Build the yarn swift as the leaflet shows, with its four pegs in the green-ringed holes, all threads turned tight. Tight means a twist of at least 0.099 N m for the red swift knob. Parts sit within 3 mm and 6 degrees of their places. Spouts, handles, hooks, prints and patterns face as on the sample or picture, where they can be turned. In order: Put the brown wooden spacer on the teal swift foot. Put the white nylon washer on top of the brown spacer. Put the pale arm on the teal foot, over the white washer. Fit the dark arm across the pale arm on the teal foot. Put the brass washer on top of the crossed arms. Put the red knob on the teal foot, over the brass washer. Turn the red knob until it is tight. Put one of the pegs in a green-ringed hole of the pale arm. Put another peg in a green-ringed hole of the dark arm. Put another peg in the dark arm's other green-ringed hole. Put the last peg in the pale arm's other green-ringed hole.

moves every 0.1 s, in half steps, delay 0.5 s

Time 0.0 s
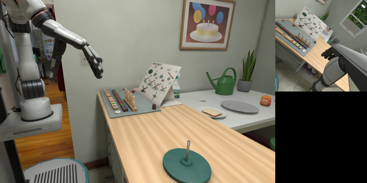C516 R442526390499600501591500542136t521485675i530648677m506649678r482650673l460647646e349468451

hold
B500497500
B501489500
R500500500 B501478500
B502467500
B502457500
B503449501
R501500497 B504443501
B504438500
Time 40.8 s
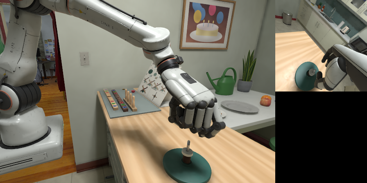C516 R541560344500600500565500424025t523534655i524599656m509562605r486557594l470556584e419460376

Rt500499501i500502503m500500501
Rt501492511i500512514m499501516
Rt500475521i503530522m498513545
Rt502459519i504541516m498553565
Rt499461508i507534505m501583552
Rt498476500i506514500m502572525
Rt497490498i506506499m502535503
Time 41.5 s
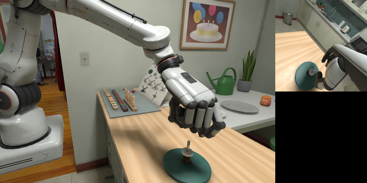C516 R541560344500600500565501424029t523532658i523603662m509561609r486557594l470556584e419460376

Rm501512500
Rm500504500
hold
hold
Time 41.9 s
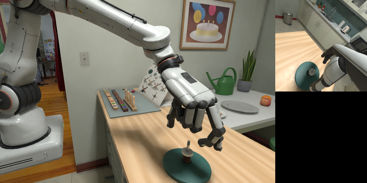C516 R541560344500600500565501424134t523487676i530647677m508638678r486557594l470556584e419460376

R483484518500496500500t500510501i500495501m500494500
R465474539500490500500t500516501i500489501m500488500
R445476563499484498500t500515501i500487501m500488500
R430490579500480500500t500512500i500489500m500488500
R425498585500480500500t500513500i500489500m500488500
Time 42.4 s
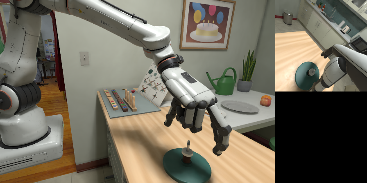C516 R541560344500600500565501424136t521484675i533649677m509649678r486557594l470556584e419460376

R424500587501478502500t500514500i500489500m500488500
R426500586503478501500t500514500i500489500m500488500
R424500587503478503500t500511500i500489500m500488500
R426500586503478503500t500510500i500489500m500488500
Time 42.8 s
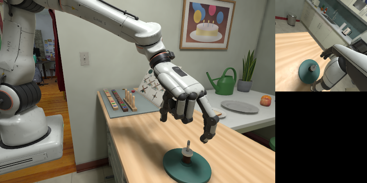C516 R533556354501600500571499430115t522500677i533636678m509637678r486557594l470556584e405456379

R427500588501478504500t500509500i500489500m500488500
R429502590501480504500t500508500i500488500m500488500
R431504589503480503500t500508500i500488500m500489500
R434504592503478503500t500501500i500498500m500499500r500500499
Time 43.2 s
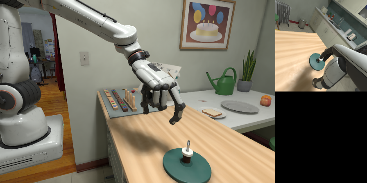C516 R517556373501600500581499442084t522517677i533622678m509622678r486557594l470556584e388454380

R435504594503478503500t500498500i500498500m500499500r500501500
R439506595503478503500t500502500i500497500m500498500
R440508597503478503500i500495499r500500499l500500499
R444508597503478503500t500502500i500498500m500498500r499500500l500499500
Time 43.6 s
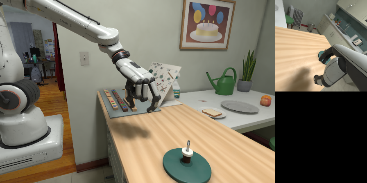C516 R501556392501600499589499455058t522528677i533607678m509606678r486557594l470556584e375455376

R445508599503478503500t500501500i500499500m500499500
R448508602503478503500t500505499i500498500m500498499r500500498l501500498
R451510603503476503500t500501500i501500500m500499500r501500500l501500500
R453512605501476504500
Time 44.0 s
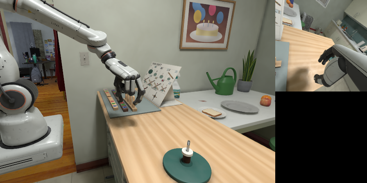C516 R488557413501600499595499470052t522529677i533602678m509603678r486557594l470556584e370457369

R455512604503478503500i500501500r500500501
R458514605503478503500l500500501
R461514604503478503500
R460514607503478503500
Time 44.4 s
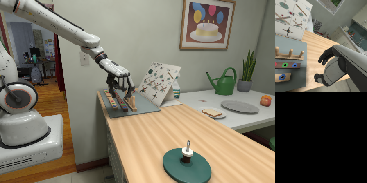C516 R476559434501600499599499486046t522533676i533600678m509600677r486557593l470555583e375456367

R461512604503478501500
R460512607503478501500
R461514604503478503500
R463524601503476503500
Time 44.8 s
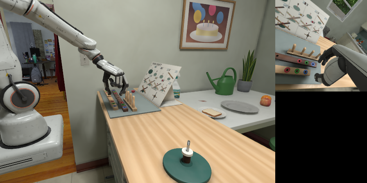C516 R467562457501600499600499502047t522532677i533601678m509601678r486557594l470555584e383455374

R465532594503476501500
R476540565503480501500
R486542539504486501500
R494526515504492501500
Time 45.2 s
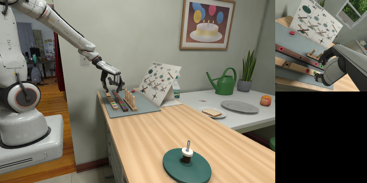C516 R458565480500600499598500518047t522532677i533601678m509601678r486557594l470555585e390455386

R499508503
hold
hold
hold
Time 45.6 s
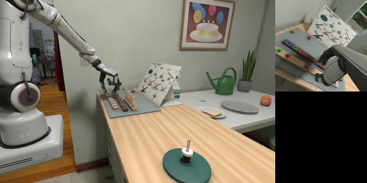C516 R452573497500600498594501533047t522532677i533601678m509601678r486557594l470555585e394456398

hold
hold
R501498497
R503498497
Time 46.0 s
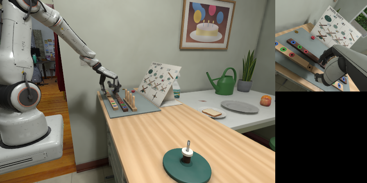C516 R451575498499600500594501535047t522532677i533601678m509601678r486557594l470555585e394456398

hold
hold
hold
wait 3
R492522496
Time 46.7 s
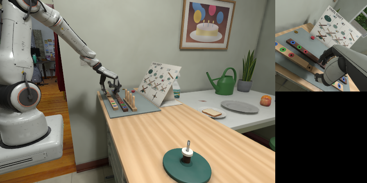C516 R452575498499600500594501535047t522532677i533601678m509601678r486557594l470555585e394456398

R488544496
R492546494
R501530497
R508516499
R513504502
R513502502m500503501
R509504501t500503500i500497500m500499501
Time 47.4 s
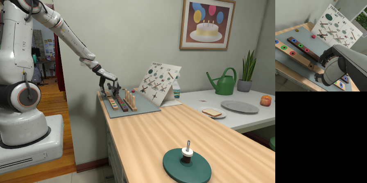C516 R450581498499600500594501535047t522532677i533601678m509601678r486557594l470555585e395457401

R499504498i500499500m500501501
R492506496500502500500t500506499i500497499m500499500r500501496l500501497
Rt500506499i500497500m500499500r500500496l501500496
R497502497r500500496l501501496
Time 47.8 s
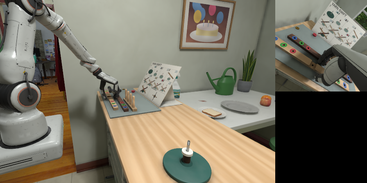C516 R452584498500600500594500535046t522532677i533601678m509598677r486557594l470555585e396458404

Rm500499500r500500496l501501496
Rt499497501i500501500m500502501r500500503l500500503
Rr500500503l500498504
Rm501502501r499501505
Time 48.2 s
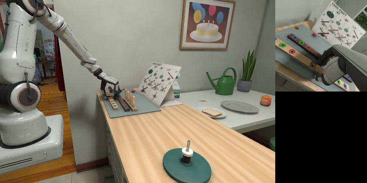C516 R452585498500600500594500535040t522536676i533598677m509597677r486557591l470556583e396458404

Rr500500503l500500502
Rt500499500r500500502
hold
Rm500502500
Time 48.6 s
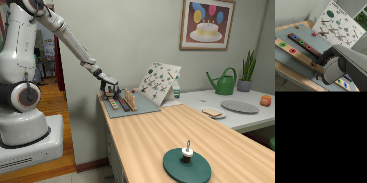C516 R452585498500600500594500535037t521538676i533597678m509596677r486557590l470556581e396458404

hold
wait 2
Rt500505500i500495500m500496500
hold
Rt500505500m500495500
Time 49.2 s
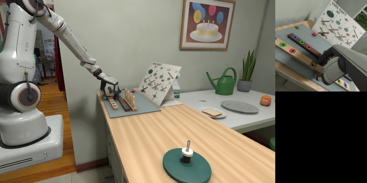C516 R452585498500600500594500535041t521536677i533597678m509598678r486557594l470555585e396458404

Rt500505500i500495500m500495500
Rt500499500m500495500
Ri500495500m500495500
Rt501507498i500497499m499498499
Rt502524493i499492497m499493496r500500496l501501497
Rt504538487i498486495m499487494l501501496
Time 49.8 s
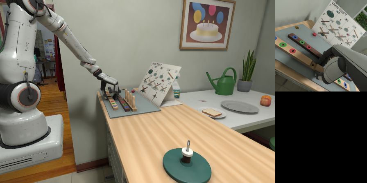C516 R452585498500600500594500535031t521540677i533593678m509593678r486557594l470555585e396458404

Rt504539486i497482494m499483493r500500496
R499486498t504537486r500500496l501501496
R499468498m499482492r500500496
R503454490i497481493r500500496l501501497
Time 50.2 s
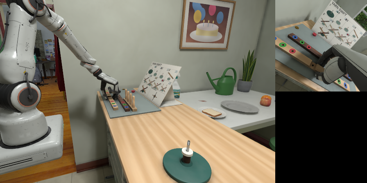C516 R452585498500600500594500535027t521541676i534589678m509589678r486557594l470555585e396458404

R510448473r500501496l500501497
R519452449
R531464422r499501496l500501497
R539472402
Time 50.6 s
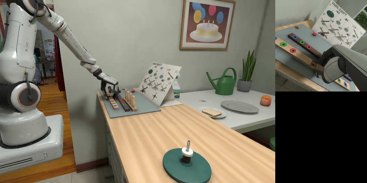C516 R452584498500600500594500535024t521545676i533590678m508590677r486557588l470557579e395458402

R541476397r499501497l500501497
R541478397500500500500
R539480398r500502498
R539478398
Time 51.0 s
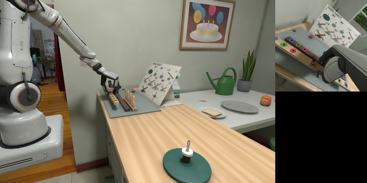C516 R455574491500600500594500535024t521545676i533590678m508590677r486558584l470558576e392455390

R540478400
R543478397
R546480398
R547482402
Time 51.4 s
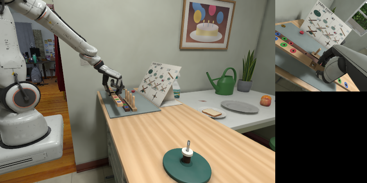C516 R463569469499600501594500535024t521545676i533590678m508590677r486559581l469559573e383455374

R547486404
R554486404
R556486403
R558488404
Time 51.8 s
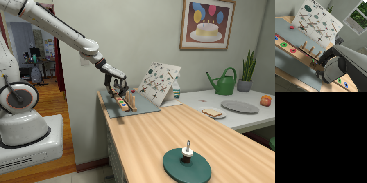C516 R472565447499600502594500535024t521545676i533590678m508590677r486560580l469559572e372457367

R557490407
R561490405
R559492406
R561494407
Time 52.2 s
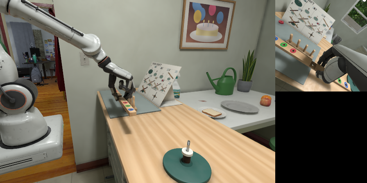C516 R483561426499600502594500535024t521545676i533590678m508590677r486560580l469559572e366457372

R562494409
R563494411500500500500
R563494411t503536486r499502499
R563496411
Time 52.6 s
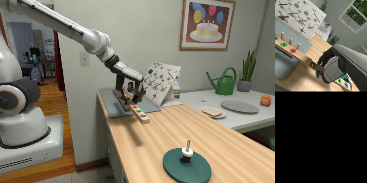C516 R495559405499600502594500535024t521545676i533590678m508590677r486560580l469559572e373455379

R563496413
R565496412
R565496412
R564496415
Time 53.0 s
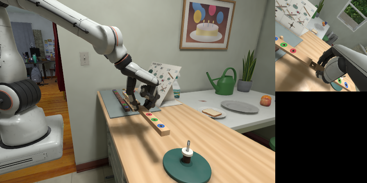C516 R509558386499600503594500535024t521545676i533590678m508590677r486560580l469559572e388454380

R568496414
R567498416
R563498419
R553496433
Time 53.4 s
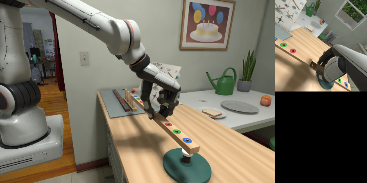C516 R523557366499600502594500535024t521545676i533589678m508590677r485561579l469559572e404456374

R540496450
R521498474
R506496492
R498496501
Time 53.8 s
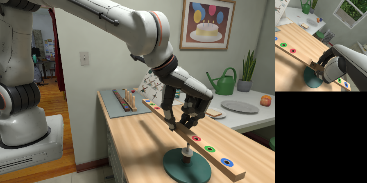C516 R538557347498600502594501535024t521545676i533589678m508590677r485561579l469559572e420462365

hold
hold
hold
hold
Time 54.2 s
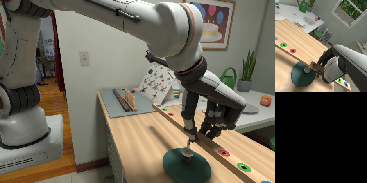C516 R545558337498600502594501535024t521545676i533589678m508590677r485561579l469559572e426466361

R496496506
hold
hold
hold
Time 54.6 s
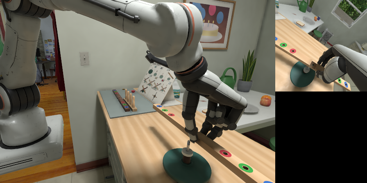C516 R545557337499600502594500534024t521545676i533589678m508590677r485561579l469559572e426465361

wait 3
R494512502502500499500
R492524503
R492526501501502497500
R496516499
R496514501
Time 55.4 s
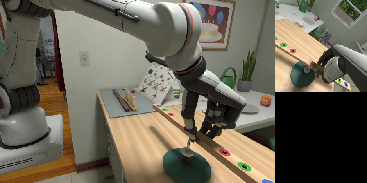C516 R545557338499600502594500534024t521545676i533589678m508590677r485561579l469559572e426465362

R498514501
R498516501
R498514501
R499508503
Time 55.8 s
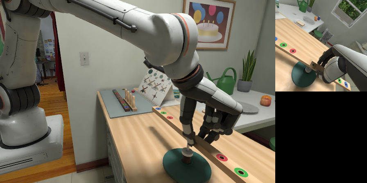C516 R544562338500600503594499534024t521545676i533589678m508590677r485561579l469559572e426465361

R501500504
R497498503
R492498503
R495498498
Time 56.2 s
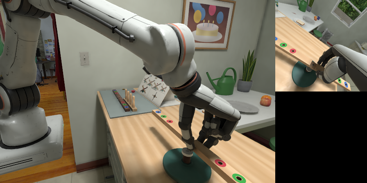C516 R544566338500600503594499534024t521545676i533589678m508590677r485561579l469559572e427466361

R499500496
hold
R499500503
hold
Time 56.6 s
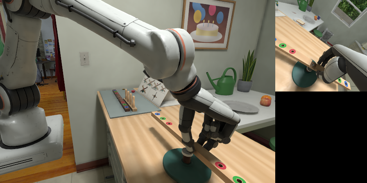C516 R544567338500600503594499534024t520545676i533589678m508590677r485561579l469559572e427466361

hold
hold
R498508501
R498520501
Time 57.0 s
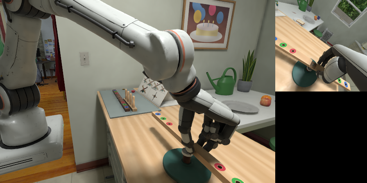C516 R544567338500600503594499534024t520545676i533589678m508590677r485561579l469559572e427466361

R498524501
R498516501
Rt503535486i498480493
R496500501
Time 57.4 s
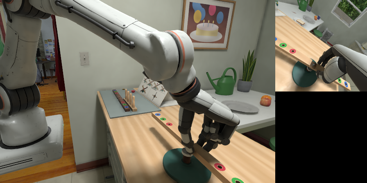C516 R544568338501600503594499534024t520545676i533589678m508590677r485561579l469559572e427466361

hold
hold
hold
hold
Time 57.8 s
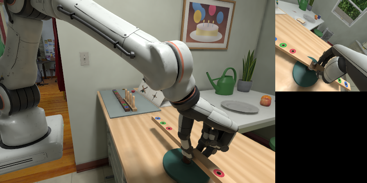C516 R544572338500600503594499534024t520545676i533589678m508590677r485561579l469559572e429467360

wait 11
R498498501t502522493i498488496m500489496
Rt500504499i500498499m500498499
Rt500499500i500501500m500501500l500500501
Rt500499500i500502500m500501500l500500501
Rt500499500i500502500m500502500l501500500
Rt500498500i500502500m500502500l501500500
Rt500492500i500507500m500508500r500498503l501498503
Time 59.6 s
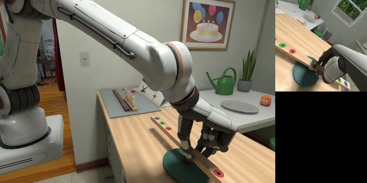C516 R544573338500600503594499534024t520544676i534589678m509590677r485561579l469559572e429467360

R498494501t501491500r500498504l500499505
R498476501t501494500m500504500r501497509l500499504
R498456501m500501500r500499506l501498507
R496446501
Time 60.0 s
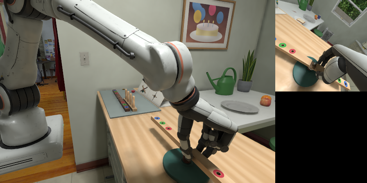C516 R544572338500600503594499534029t520542676i534592678m509593678r485562579l469559573e429467360

R496440506r500500503l501499505
R487434523r500500503
R476432548r500500503l501500502
R464448574r500500503
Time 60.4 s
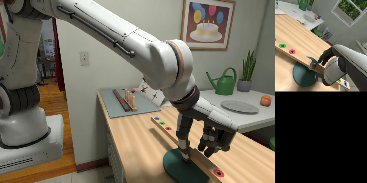C516 R544569338501600503594499534044t521534676i534598678m509599678r486558586l468558577e427466361

R454470589r500499502l501499501
R451486599
R453494596r500499501
R453498596
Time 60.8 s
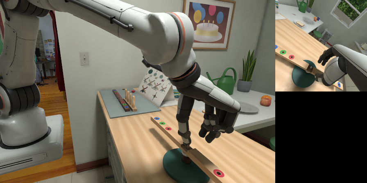C516 R543556341501600503594498534044t521534676i534599678m509599678r486558591l469556583e421462365

R451498599
R453498596
R453500598
R453500598501500502500
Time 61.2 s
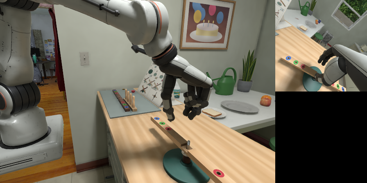C516 R534550361501600502594498533044t521534676i534599678m509599678r486558593l470555584e407457374

R453500598
R453500596
R453500596
R453500596
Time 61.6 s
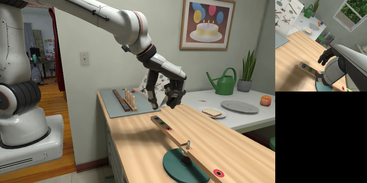C516 R523550382501600502594498533044t521534676i534599678m509599678r486557593l470555584e394455379

R453502598
R455502598501500502500
R454504596
R454504596
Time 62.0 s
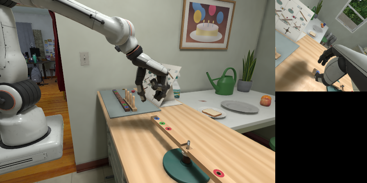C516 R513551404501600501594499533044t521534676i534599678m509599678r486557593l470555584e385454380

R453504598
R453504598
R454506596
R453506598
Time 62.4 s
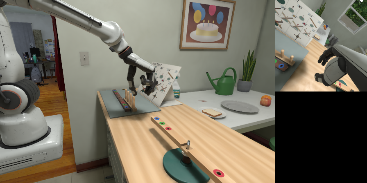C516 R504551426500600500594499533044t521534676i534599678m509599678r486557593l470555584e381455378

R453506598
R455506598
R455508598
R454508596501500502500
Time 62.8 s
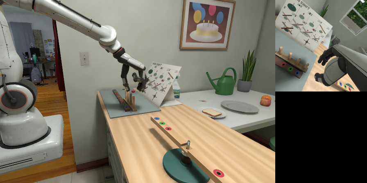C516 R494552447500600500594499533044t521534676i534599678m509599678r486557593l470555584e383454377

R454508596
R456510595
R456516593
R456526593
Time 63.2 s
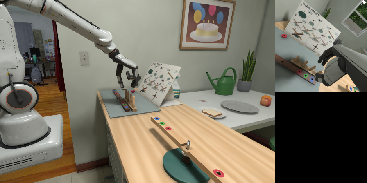C516 R484554469500600500594499533044t521534676i534599678m509599678r486557593l470555584e389454382

R459536586
R464554575
R472568560
R483562536
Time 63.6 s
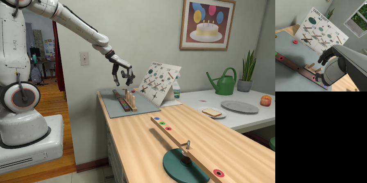C516 R474556491500600500594500533044t521534676i534599678m509599678r486557593l470555584e395456394

R493548511
R499524498
hold
hold
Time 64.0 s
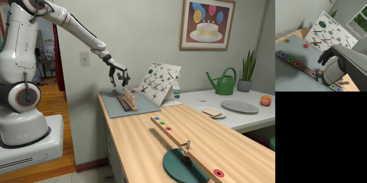C516 R466566509500600499594500533044t521534676i534599678m509599678r486557593l470555584e400460408

R501498497500502500500
R499498498
hold
hold
